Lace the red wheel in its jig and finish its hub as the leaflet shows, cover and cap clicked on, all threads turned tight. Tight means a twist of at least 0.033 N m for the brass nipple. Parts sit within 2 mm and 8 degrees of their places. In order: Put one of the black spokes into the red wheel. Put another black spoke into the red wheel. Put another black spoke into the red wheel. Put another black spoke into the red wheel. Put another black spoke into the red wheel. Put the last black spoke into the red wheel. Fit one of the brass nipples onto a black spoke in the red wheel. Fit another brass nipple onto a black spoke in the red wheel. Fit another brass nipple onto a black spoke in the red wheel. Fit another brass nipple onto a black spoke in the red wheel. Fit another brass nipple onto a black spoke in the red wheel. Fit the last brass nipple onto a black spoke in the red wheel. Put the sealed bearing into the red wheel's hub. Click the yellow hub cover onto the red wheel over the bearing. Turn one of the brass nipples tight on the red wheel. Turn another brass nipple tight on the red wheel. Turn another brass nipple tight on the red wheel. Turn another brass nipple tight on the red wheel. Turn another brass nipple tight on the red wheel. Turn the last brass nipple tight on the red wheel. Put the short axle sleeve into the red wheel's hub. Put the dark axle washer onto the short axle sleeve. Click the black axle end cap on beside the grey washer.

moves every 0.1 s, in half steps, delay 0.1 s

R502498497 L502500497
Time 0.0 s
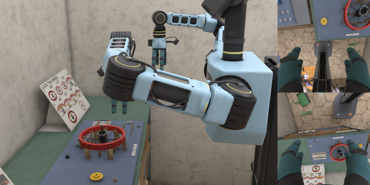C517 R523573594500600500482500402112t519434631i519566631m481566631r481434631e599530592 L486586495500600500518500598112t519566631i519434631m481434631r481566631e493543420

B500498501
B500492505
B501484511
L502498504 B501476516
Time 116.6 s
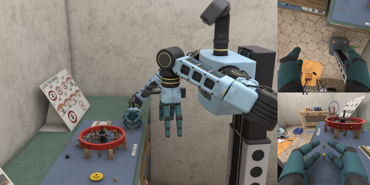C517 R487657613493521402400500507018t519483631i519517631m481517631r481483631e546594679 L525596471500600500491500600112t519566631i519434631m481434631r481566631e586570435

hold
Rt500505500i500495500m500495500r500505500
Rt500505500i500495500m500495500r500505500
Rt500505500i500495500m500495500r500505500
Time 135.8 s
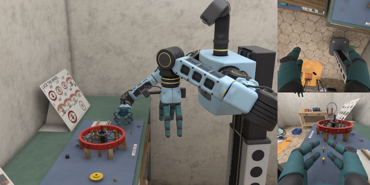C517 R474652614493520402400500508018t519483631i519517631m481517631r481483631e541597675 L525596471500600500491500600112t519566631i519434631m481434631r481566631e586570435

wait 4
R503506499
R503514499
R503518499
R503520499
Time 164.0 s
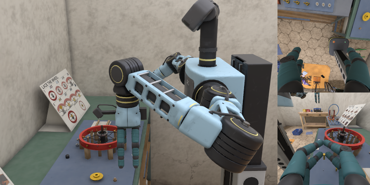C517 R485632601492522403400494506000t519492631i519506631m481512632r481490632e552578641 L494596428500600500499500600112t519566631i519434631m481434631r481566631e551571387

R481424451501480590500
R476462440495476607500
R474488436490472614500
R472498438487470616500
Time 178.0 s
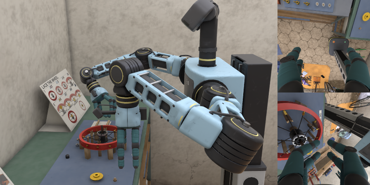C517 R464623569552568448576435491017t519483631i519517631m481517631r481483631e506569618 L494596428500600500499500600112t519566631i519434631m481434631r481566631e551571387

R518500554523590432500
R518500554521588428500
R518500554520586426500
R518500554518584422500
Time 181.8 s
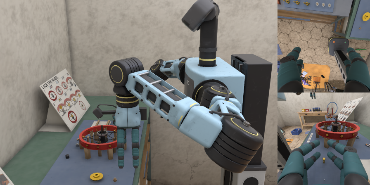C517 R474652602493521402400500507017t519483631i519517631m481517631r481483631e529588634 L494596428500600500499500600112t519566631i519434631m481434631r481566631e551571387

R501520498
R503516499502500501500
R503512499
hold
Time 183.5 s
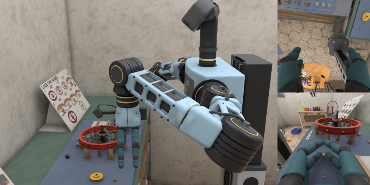C517 R474657602493521403400500507000t519493631i519507632m481512631r481488631e527591632 L494596428500600500499500600112t519566631i519434631m481434631r481566631e551571387

Ri500497498
Rr500505498
Ri500498499
hold
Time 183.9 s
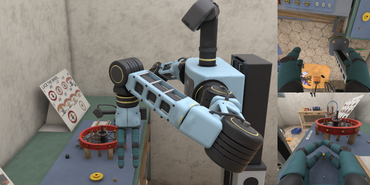C517 R474657602493521403400500507000t519492631i519506631m481511632r481489632e527591632 L494596428500600500499500600112t519566631i519434631m481434631r481566631e551571387

R501492498
R501480498
R503462499
R503442499
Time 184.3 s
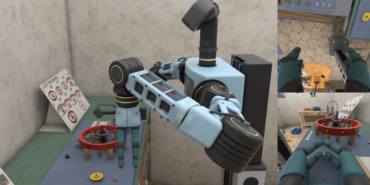C517 R474656602493521403400500507000t519492631i519506631m481511632r481489632e527591633 L494596428500600500499500600112t519566631i519434631m481434631r481566631e551571387

R503416499
R503386499
R503366499
R503358499
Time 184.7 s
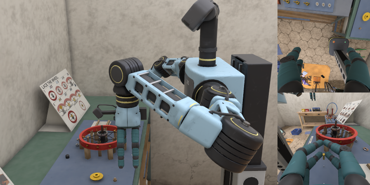C517 R474643602493522403400500507000t519492631i519506631m481511632r481489632e535583637 L494596428500600500499500600112t519566631i519434631m481434631r481566631e551571387

R503372499
R503398499
R503432499
R503464499
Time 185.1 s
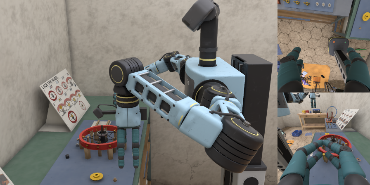C517 R474621602492522403400500508000t519492631i519506631m481511632r481489632e546578641 L494596428500600500499500600112t519566631i519434631m481434631r481566631e551571387

hold
hold
hold
hold
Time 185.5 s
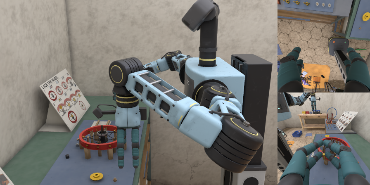C517 R474617602493521403400500507000t519492631i519506631m481511632r481489632e548577641 L494596428500600500499500600112t519566631i519434631m481434631r481566631e551571387

B500500503
B499500512
B498500525
B498501539
B497501550
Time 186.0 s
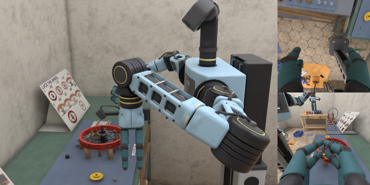C517 R471617599497521402400500504000t519492631i519506631m481511632r481489632e543577640 L497596426500600500495500600112t519566631i519434631m481434631r481566631e556571386

B496501560
B496500567
B496500572
B495501575
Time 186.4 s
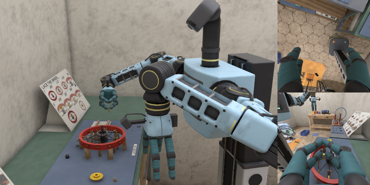C517 R459617578514521403401500486000t519492631i519506631m481511632r481489632e523577632 L515596413500600500478500598112t519566631i519434631m481434631r481566631e580571384

B495501575
B496501573
B496501567
B496501560
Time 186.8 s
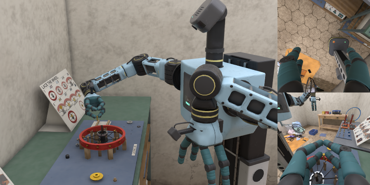C517 R450617551535521409407500464000t519492631i519506631m481511632r481489632e500577617 L542596402500600500457500590112t519566631i519434631m481434631r481566631e611571388

B497500550
B498500539
B499500527
B499500513
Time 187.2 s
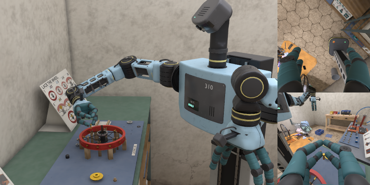C517 R447617529550521416414500449000t519492631i519506631m481511632r481489632e485577602 L562596397500600500442500582112t519566631i519434631m481434631r481566631e634571396

hold
hold
hold
hold
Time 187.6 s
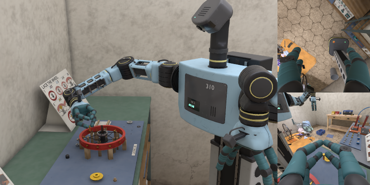C517 R447617528551521416414500448000t519492631i519506631m481511632r481489632e485577602 L564596397500600500441500581112t519566631i519434631m481434631r481566631e634571396

hold
R498500503499490521500
R492500505497478543500
R486502508488466568500
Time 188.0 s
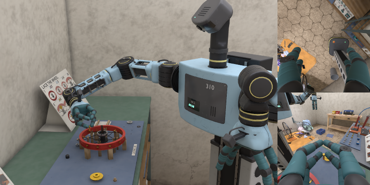C517 R447617528552524418416495446000t519492631i519506631m481511632r481489632e485577602 L564596397500600500441500581112t519566631i519434631m481434631r481566631e634571396

R482504510479456583500
R479504511469446591500
R478504512466440592500
R478504512464434588500
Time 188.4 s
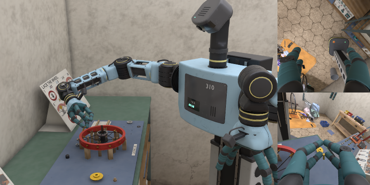C517 R443618530556541428446452431000t519492631i519506631m481511632r481489632e481576599 L564596397500600500441500581112t519566631i519434631m481434631r481566631e634571396

R478504512463430586500
R478506512461426582500
R478504512460422579500
R478506512461418575500
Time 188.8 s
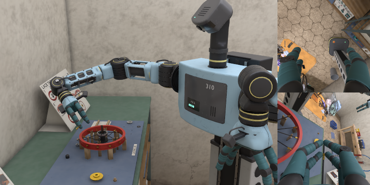C517 R439620533559556442508424436000t519492631i519506631m481511632r481489632e477576594 L564596397500600500441500581112t519566631i519434631m481434631r481566631e634571396

R478506512461414570500e476490466
R478506512462412566500e479490466
R479506511462408561500e482490465
R479506511463406559500e481492470
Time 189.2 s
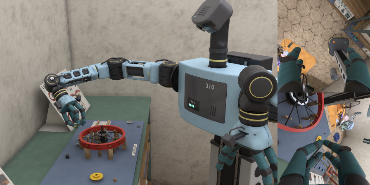C517 R435621535559569457564428473000t519492631i519506631m481511632r481489632e474574588 L564596397500600500441500581112t519566631i519434631m481434631r481566631e634570396

R478506512463402555500e483494471
R478506512465400549500e484494469
R478506512465396544500e484494469
R478506512467394538500e487492468
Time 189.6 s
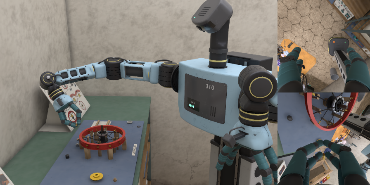C517 R430623538554581477581457539000t519492631i519506631m481511632r481489632e470573582 L564596397500600500441500581112t519566631i519434631m481434631r481566631e634571396

R479506511467392534500
R479506511470390529500
R480508513471390524500
R480508513472388518500
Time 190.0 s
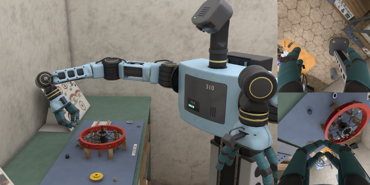C517 R426624540549587493551478583000t519492631i519506631m481511632r481489632e469572578 L564596397500600500441500581112t519566631i519434631m481434631r481566631e634571396

R480508513474388515500
R478508512478388510500
R481510512480394506500
R485516509486416503500
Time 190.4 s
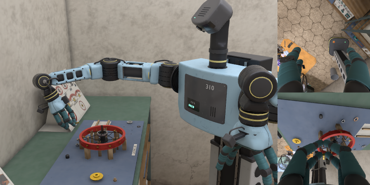C517 R422626543541591510489495599000t519492631i519506631m481511632r481489632e467572574 L564596397500600500441500581112t519566631i519434631m481434631r481566631e634571396

R490520508490440501500
R495516504494468501500
hold
R502502501499496502500
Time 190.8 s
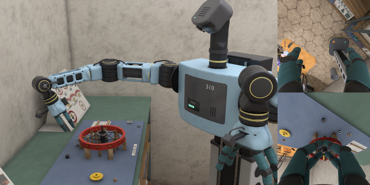C517 R420629544536592518456500590000t519492631i519506631m481511632r481489632e467573573 L564596397500600500441500581112t519566631i519434631m481434631r481566631e634571396

hold
hold
hold
R502524504
R502552508499500502500
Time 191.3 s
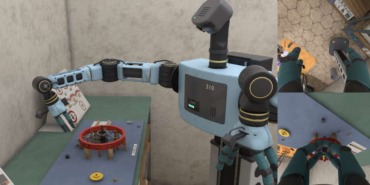C517 R420629544535592518455500589000t519492631i519506631m481511632r481489632e467573573 L564596397500600500441500581112t519566631i519434631m481434631r481566631e634571396

R502584513498500503500
R502596513497502505500
R503590511e499526497
R505570508e500516496
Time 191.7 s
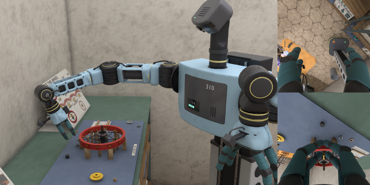C517 R420643545534592517456500590000t519492631i519506631m481511632r481489632e467578573 L564596397500600500441500581112t519566631i519434631m481434631r481566631e634571396

R510546506
R513528506
R513514506
hold
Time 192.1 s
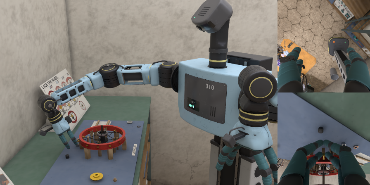C517 R421652546534593516456500590000t519492631i519506631m481511632r481489632e467579574 L564596397500600500441500581112t519566631i519434631m481434631r481566631e634571396

R503500502
hold
hold
hold
hold
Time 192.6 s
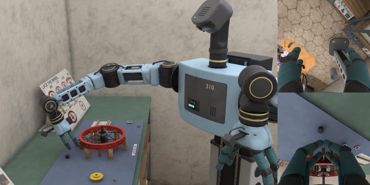C517 R422652547533593516456500590000t519492631i519506631m481511632r481489632e467579575 L564596397500600500441500581112t519566631i519434631m481434631r481566631e634571396

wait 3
R504498500502498497500
R509498501501496494500
hold
R510498504
R508498503501500498500
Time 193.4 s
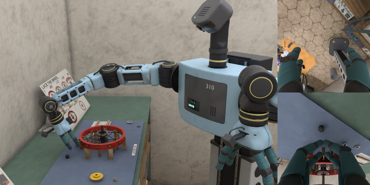C517 R423652547535592517455501589000t519492631i519506631m481511632r481489632e467580574 L564596397500600500441500581112t519566631i519434631m481434631r481566631e634571396

R508498505
R507498504
hold
hold
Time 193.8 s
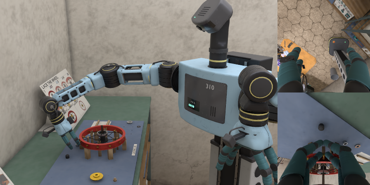C517 R424652547536592518455500589000t519492631i519506631m481511632r481489632e467580575 L564596397500600500441500581112t519566631i519434631m481434631r481566631e634571396

R504498500
hold
hold
R502498501
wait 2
R503498502500502500500
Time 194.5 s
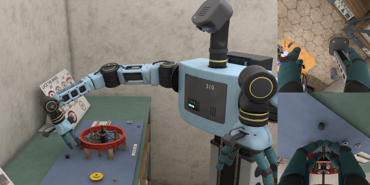C517 R424652547536592518455501589000t519492631i519506631m481511632r481489632e468579575 L564596397500600500441500581112t519566631i519434631m481434631r481566631e634571396

R507498504501504498500
R510498506
R510498506
R511498505
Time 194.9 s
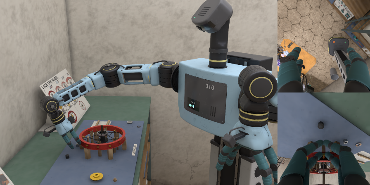C517 R425651548537591518456500590000t519492631i519506631m481511632r481489632e468579576 L564596397500600500441500581112t519566631i519434631m481434631r481566631e634571396

R510496504
Rt500499500i500501500m500497499r500503499
R503498502t500496500i500505500m500501499r500499499
R503498502t500494500i500508500m500503499r500497499
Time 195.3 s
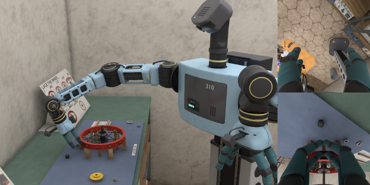C517 R426651548537591518456500590000t519491631i519507631m481511632r481489632e468579577 L563596397500600500441500581112t519566631i519434631m481434631r481566631e634571396

Rm500504499r500497499
Ri500505500r500497499
R502498501m500503499r500497500
R497500498r500497500
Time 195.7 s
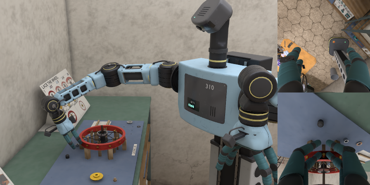C517 R426651548537591518456500590012t519486631i519514631m481514631r481486631e468579577 L564596397500600500441500581112t519566631i519434631m481434631r481566631e634571396

R492502495m500502500
R486504492m500501500
R486504492m500499500r500501500
R490502494
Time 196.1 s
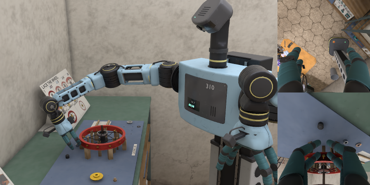C517 R424652547537591518456501590013t519486631i519514631m481516631r481484631e468580575 L564596397500600500441500581112t519566631i519434631m481434631r481566631e634571396

hold
hold
R502500501
hold
hold
